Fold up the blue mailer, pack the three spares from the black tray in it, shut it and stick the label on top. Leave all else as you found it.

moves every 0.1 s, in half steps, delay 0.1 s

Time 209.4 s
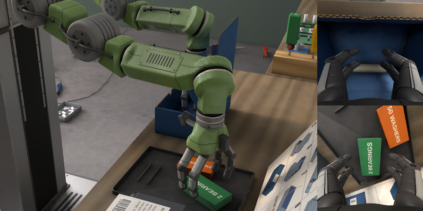C528 R527655455500600501575500566085t518450647i518551647m482551647r482449647e461583496 L527650546502600499538500592053t519535647i518466647m482466647r482534647e469590599

R499526504t500502500i500496500m500496500r500505500 L472420558507500517500
R499518504t500503500i500496500m500495500r500505500 L490438579507500517500
Rt500503500i500496500r500505500 L513464593506500515500
Rt500503500i500495500m500495500r500505500 L527484600506500513500
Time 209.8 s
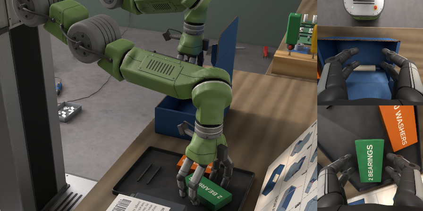C528 R526660455500600500575500566078t518452647i518546647m482546647r482455647e462584496 L522635559492600503538500592053t519535647i518466647m482466647r482534647e467582604

Rt500503500i500495500m500495500r500505500 L535498601505500510500
Rt500503500i500495500m500495500r500505500 L542502601504500508500
Rt500504500i500495500m500495500r500505500 L547504596504500506500
Rt500504500i500495500m500495500r500505500 L553504592
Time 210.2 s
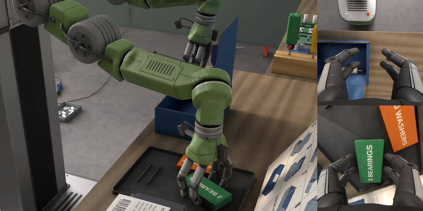C528 R527660455500600500575500566069t518456647i518541647m482541647r482460647e462584496 L530635580485599505538501592053t519535647i518466647m482466647r482534647e469580609

Rt500505500i500495500m500495500r500505500 L564506585
Rt500505500i500495500m500495500r500505500 L565506575502500501500
Rt500505500i500495500m500495500r500505500 L543502546
Rt500505500i500499500m500499500r500500499e503496499 L517500518e515510501
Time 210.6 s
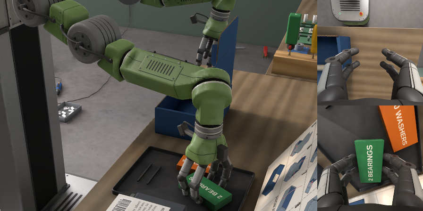C528 R527660455500600500575500566059t518461647i518536647m482536647r482464647e462584496 L542636596483598506538501592053t519535647i518466647m482466647r482534647e477580612

Rt500505500r500500499
Rt500502499i500497499m500497499r500503499
R497488501t500505499i500490498m500490498r500510499
R497472501t500509498i500483497m500483497r500516498 L497498501
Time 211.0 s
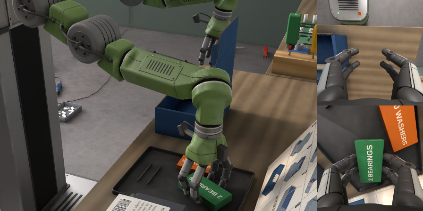C528 R526660455500600500575500566056t518464647i518536647m482536647r482464646e462584496 L543636597484598507538500592053t519535647i518466647m482466647r482534647e479581613

R500446500t500511498i500482496m500482496r500517497
R500424500i500484497m500484497
R497406501
R497406503
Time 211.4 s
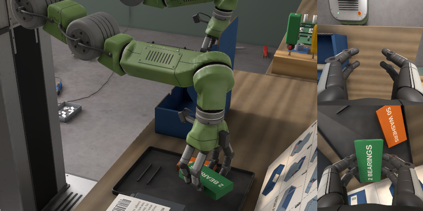C528 R527649455500600500575500566053t518464647i518533647m482534647r482465647e461582496 L543636597484598507538500592053t519535647i518466647m482466647r482534647e479581613

R499434502
hold
hold
hold
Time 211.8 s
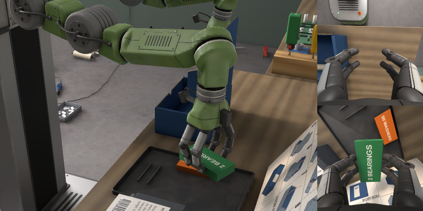C528 R527639455500600500575500566053t518464647i518533647m482534647r482465647e461578496 L543636597484598507538500592053t519535647i518466647m482466647r482534647e479581613

hold
hold
R496492501
R496492501
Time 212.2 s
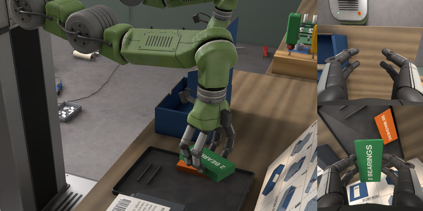C528 R527639455500600500575500566053t518464647i518533647m482534647r482465647e461578496 L543636597484598507538500592053t519535647i518466647m482466647r482534647e479581613

R496494501
hold
hold
hold
R479492525499522502500
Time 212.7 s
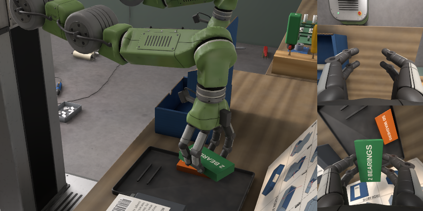C528 R526638455500600500575500566053t518464647i518533647m482534647r482465647e461578496 L543636597484598507538500592053t519535647i518466647m482466647r482534647e479581613

R462490548501544504500
R452488562501554504500
R452486562501556504500
R452488562501556504500
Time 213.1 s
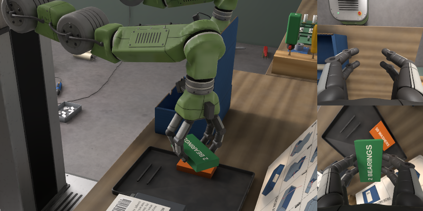C528 R519637464498600500591502541053t518464647i518533647m482534647r482465647e455581502 L543636597484598507538500592053t519535647i518466647m482466647r482534647e479581613

R452490560502556505500
R452490562502556507500
R452490566500556506500
R450490574500554506500
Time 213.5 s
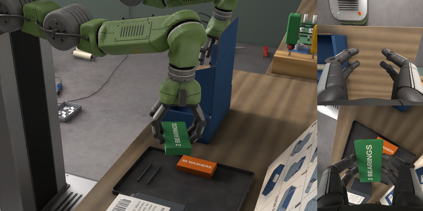C528 R509635476495600502600505502053t518464647i518533647m482534647r482465647e445581510 L543636597484598507538500592053t519535647i518466647m482466647r482534647e479581613

R448490584500552506500e450498542
R453490594500544506500e452508543
R461494603501532504500e454514541
R472496609501518504500e461520540 Le503500499
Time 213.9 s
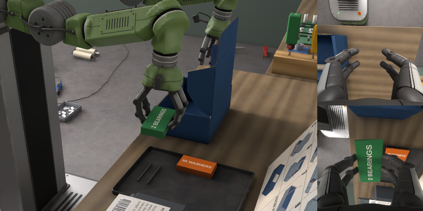C528 R499634493493600502595507469053t518464647i518533647m482534647r482465647e434582519 L543636597484598507538500592053t519535647i518466647m482466647r482534647e479581613

R481498612501506503500
R496498613
R507498610
R520498608
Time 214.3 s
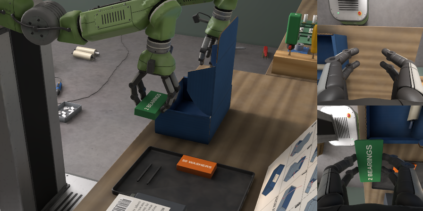C528 R497634516492600502593508464053t518464647i518533647m482534647r482465647e426584526 L543636597484598507538500592053t519535647i518466647m482466647r482534647e479581612

R531498608
R542496605
R552496596501500498500
R570494574500500494500
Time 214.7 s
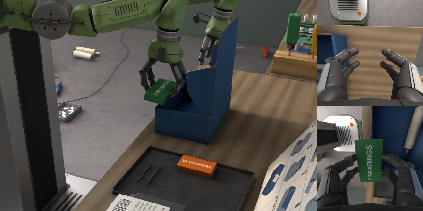C528 R504634538492600503593509464053t518464647i518533647m482534647r482465647e431582531 L543636597484598507538500592053t519535647i518466647m482466647r482534647e479581612

R584496550497500490500
R590512520498500489500
R584534501498500489500
R553566493499500491500
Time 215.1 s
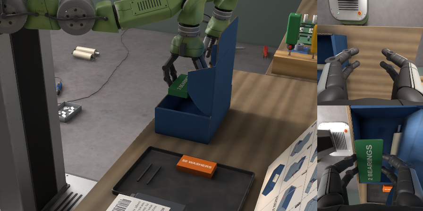C528 R521636546497600500593503464053t518464647i518533647m482534647r482465647e445580535 L543636597484598507538500592053t519535647i518466647m482466647r482534647e479581613

R523588495
R501590496
R499570497
R497548497
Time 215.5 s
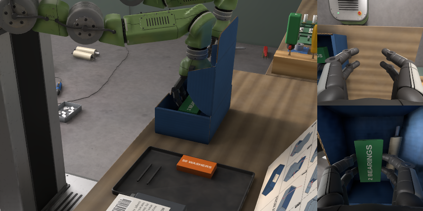C528 R526653546499600500593501464053t518464647i518533647m482534647r482465647e450586536 L543636597484598507538500592053t519535647i518466647m482466647r482534647e479581613

R499528497
R498514499
R498506499
hold
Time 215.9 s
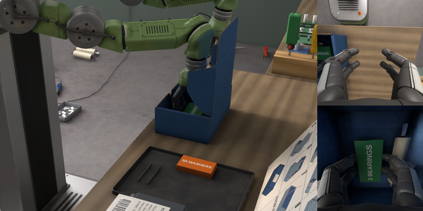C528 R526659546500600500593500464053t518464647i518533647m482534647r482465647e450589536 L543636597484598507538500592053t519535647i518466647m482466647r482534647e479581613

hold
hold
hold
hold
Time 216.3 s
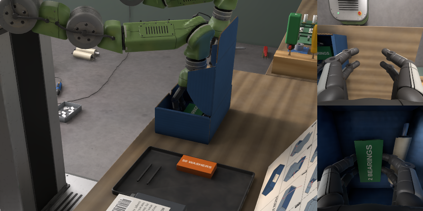C528 R526660546500600500593500464053t518464647i518533647m482534647r482465647e450590536 L543636597484598507538500592053t519535647i518466647m482466647r482534647e479581613

R499498497
hold
hold
hold
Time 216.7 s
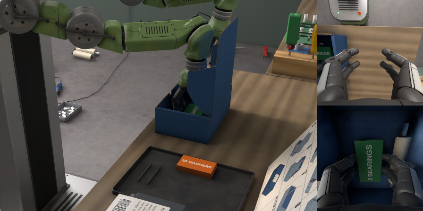C528 R527660545500600500593500464053t518464647i518533647m482534647r482465647e450590536 L543636597484598507538500592053t519535647i518466647m482466647r482534647e479581613

hold
hold
hold
hold
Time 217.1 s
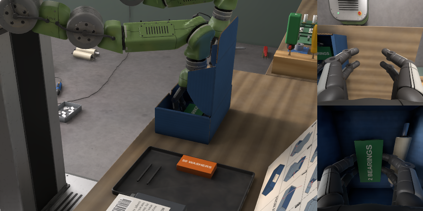C528 R527660545500600500593500464053t518464647i518533647m482534647r482465647e450590536 L543636597484598507538500592053t519535647i518466647m482466647r482534647e479581613

hold
hold
hold
hold
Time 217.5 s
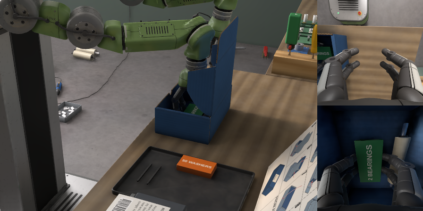C528 R527660545500600500593500464053t518464647i518533647m482534647r482465647e450590536 L543636597484598507538500592053t519535647i518466647m482466647r482534647e479581613

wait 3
Rt500507499i500490498m500490498r500511498
Rt500502500i500498500m500498500r500503500
Rt500499500i500501500m500501500r500499500
Rt500498500i500501500m500501500r500499500
Rt500498500i500502500m500502500r500498500
Rt500498500i500502500m500502500r500498500
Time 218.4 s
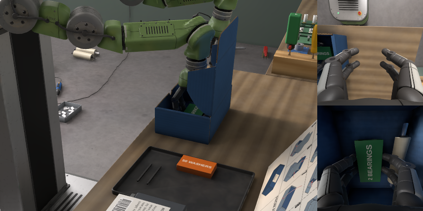C528 R527660545500600500593500464058t518462647i518536647m482536647r482462647e450590536 L543636597484598507538500592053t519535647i518466647m482466647r482534647e479581613

Rt500496500i500506500m500506500r500495500
Rt500497500r500496500
hold
Rr500499500
hold
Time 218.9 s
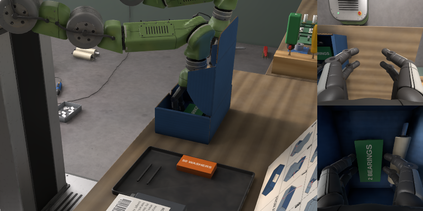C528 R527660545500600500593500464066t518459647i518541647m482540647r482459647e450590535 L543636597484598507538500592053t519535647i518466647m482466647r482534647e479581613

hold
Rm500502500
hold
R498488499
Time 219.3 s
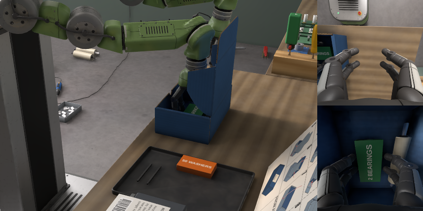C528 R527660545500600500593500464067t518459647i518541647m482541647r482459647e450590535 L543636597484598507538500592053t519535647i518466647m482466647r482534647e479581613

R498458499
R498430499m500499500
R496420501m500499500
R494418500
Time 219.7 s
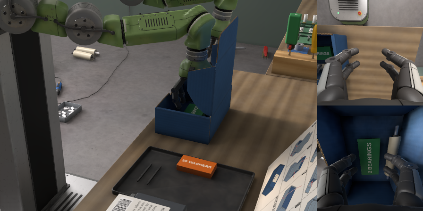C528 R527650545500600500593500464067t518459647i518541647m482542647r482459647e450587535 L543636597484598507538500592053t519535647i518466647m482466647r482534647e479581613

R496418501
R496428499
R498458499
R498486499
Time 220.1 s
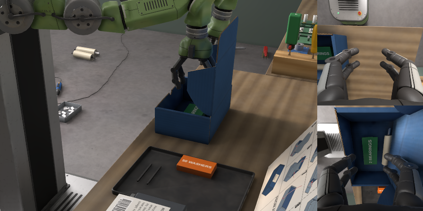C528 R526635545501600500593500464067t518459647i518541647m482542647r482459647e449580535 L543636597484598507538500592053t519535647i518466647m482466647r482534647e479581613

hold
hold
hold
hold
R454498504502500505500t500495500i500505500m500505500r500495500
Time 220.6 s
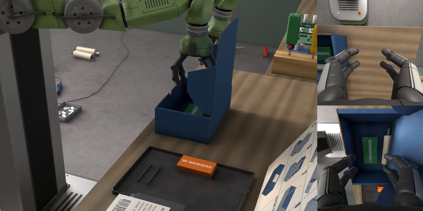C528 R526634545500600500593500464067t518459647i518541647m482542647r482459647e450579536 L543636597484598507538500592053t519535647i518466647m482466647r482534647e479581613

R412498504503500510500t500489500i500511500m500510500r500490500
R393498485504500512500t500485500i500516500m500515500r500485500e424518487
R402498460503500510500t500483500i500518500m500518500r500482500
R422500431502500507500t500482500i500518500m500519500r500481500
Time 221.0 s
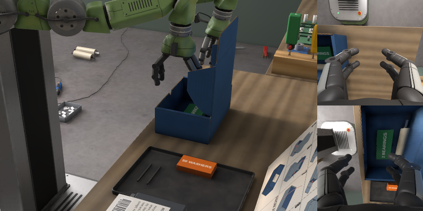C528 R510634544495600502593506464091t518446647i518553647m482553647r482447647e439581534 L543636597484598507538500592053t519535647i518466647m482466647r482534647e479581613

R442500410t500485500i500516500m500517500r500483500
R454502398t500490499
R463500397
R473498394
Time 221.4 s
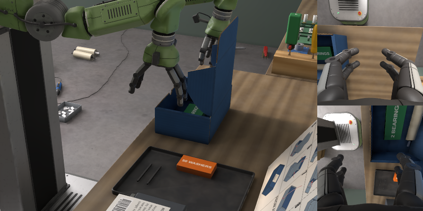C528 R499634525493600503593508464126t518429647i518572647m482573647r482427647e428582529 L543636597484598507538500592053t519535647i518466647m482466647r482534647e479582612

R484498391
R498500389
R511500392
R529502396498500499500
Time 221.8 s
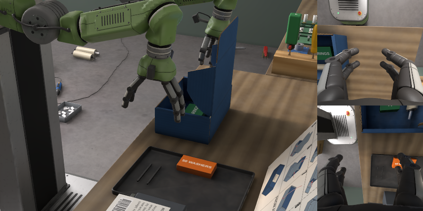C528 R497634503492600504593509464126t518427646i518572647m482573647r482427647e428583524 L543636597484598507538500592053t519535647i518466647m482466647r482534647e479582613

R545508405497502497500
R566514425496502494500
R583520442495504490500
R595522456494504487500
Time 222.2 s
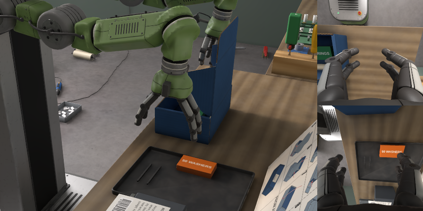C528 R508637485494600503593507463126t518427646i518572647m482573647r482427647e440583516 L543636597484598507538500592053t519535647i518466647m482466647r482534647e479582612

R592522466493504489500
R561512483494504492500
R525504496
hold
